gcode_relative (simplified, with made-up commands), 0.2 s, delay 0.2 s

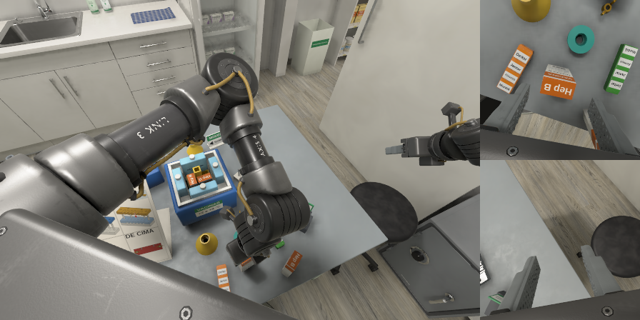R 647 -279 304, 54 20 -81, 35 -94 0, 50. L 284 57 163, 7 8 -99, 77 -64 1, 70. Base. Head 19 52. Camera 121 24 771, 58 20 -79, 32 -95 0

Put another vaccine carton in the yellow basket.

T2 G91 G1 X-1.4 Y-0.9 Z-13.5 A0.3 B0.4 C-0.2 S67.4
